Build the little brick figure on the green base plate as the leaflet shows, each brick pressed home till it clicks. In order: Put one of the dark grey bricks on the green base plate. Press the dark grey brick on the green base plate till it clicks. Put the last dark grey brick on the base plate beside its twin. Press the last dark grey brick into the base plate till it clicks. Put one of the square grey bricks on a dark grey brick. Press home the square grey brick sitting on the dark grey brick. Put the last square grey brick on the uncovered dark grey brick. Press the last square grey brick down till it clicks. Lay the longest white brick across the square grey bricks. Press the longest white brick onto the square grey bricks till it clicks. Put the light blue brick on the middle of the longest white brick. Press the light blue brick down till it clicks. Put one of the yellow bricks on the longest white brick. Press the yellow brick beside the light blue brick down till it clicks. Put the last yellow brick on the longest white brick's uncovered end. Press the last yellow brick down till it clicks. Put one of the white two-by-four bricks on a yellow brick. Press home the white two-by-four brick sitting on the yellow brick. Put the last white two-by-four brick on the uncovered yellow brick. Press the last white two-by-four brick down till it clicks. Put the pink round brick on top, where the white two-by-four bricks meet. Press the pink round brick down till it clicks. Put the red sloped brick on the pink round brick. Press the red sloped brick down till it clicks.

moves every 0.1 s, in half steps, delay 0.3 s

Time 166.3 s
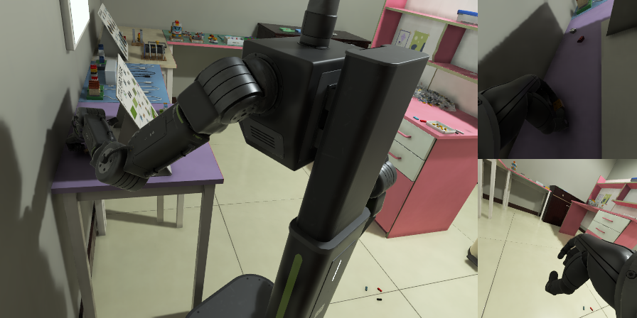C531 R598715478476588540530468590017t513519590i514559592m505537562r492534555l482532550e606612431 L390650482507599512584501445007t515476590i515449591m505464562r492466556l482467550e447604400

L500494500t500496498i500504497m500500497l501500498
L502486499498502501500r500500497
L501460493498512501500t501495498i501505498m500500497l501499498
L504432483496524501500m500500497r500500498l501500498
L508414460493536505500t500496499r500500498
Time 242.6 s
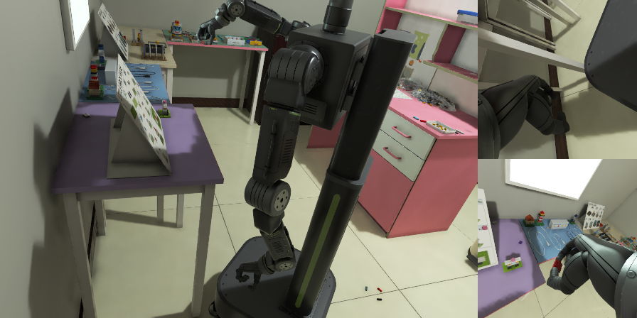C531 R469578592482597481424499565006t515525590i515550592m506537556r492535550l482534545e566554601 L533733429477591464573492433016t514480591i514440592m506463562r492466555l482467550e533623414

R424606462503542503500i501495498m500500499r500500499e402530449
R427606463503540503500t500504498i501495497l500500499e402542438
R427608463503536503500t501505498i501495497m500500498r499501498e404550428
R429610464503530501500m500500498l500500498e410554420
R429610464503524501500r500501498l500501499e414556410
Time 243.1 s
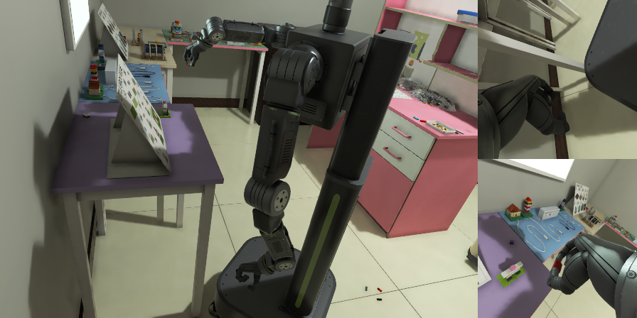C531 R456599586478597488445498584006t514525590i515550592m506537556r492535550l482534545e551558595 L533733429477591464573492433016t514480591i514440592m506463562r492466555l482467550e533623414

R433608467503518501500t500505498m500501499l500501499e423554404
R448598473503520503500e434550406
R467582483503524503500
R487552490503520501500
hold
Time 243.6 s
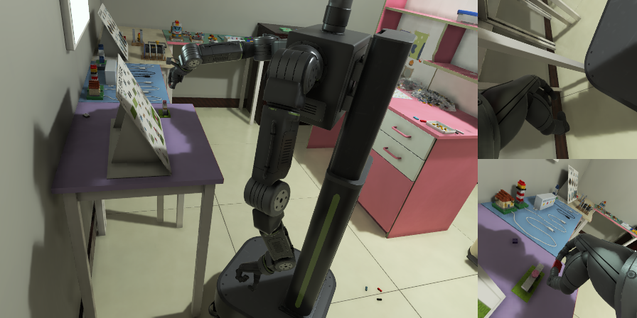C531 R438625578475597495465496594006t515525590i515550592m506538553r492536548l482535543e530571573 L533733429477591464573492433016t514480591i514440592m506463562r492466555l482467550e533623414

R502508499t500504499
Rt500502499i500497499m500499501l500499501
Rm500499502r500499502l500499502
hold
Rm500500502r500499502
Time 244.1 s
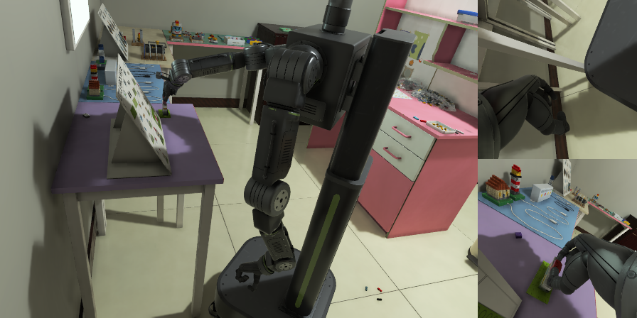C531 R435633577474597499475495597006t515525590i515550592m506538553r492536547l482535543e526574566 L533733428477591464573492433016t514480591i514440592m506463562r492466555l482467550e533623414

hold
R503498501
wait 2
R503502501498500501500m500500501r500500501l501499501
R503504501497498503500
R503506501
R503506501
